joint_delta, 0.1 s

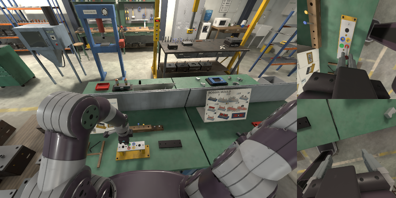R joints 60 14 21 105 0 40 -60, 239 -500 258, 0 0 -100, 0 -100 0, 94. L joints -14 1 32 123 1 25 -73, 317 125 223, 1 0 -100, -100 -7 -1, 12. Torso joints 829. Base. Camera 23 -3 860, 72 -1 -69, -2 -100 0

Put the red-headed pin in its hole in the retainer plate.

L500507508498499486501488 B500500500
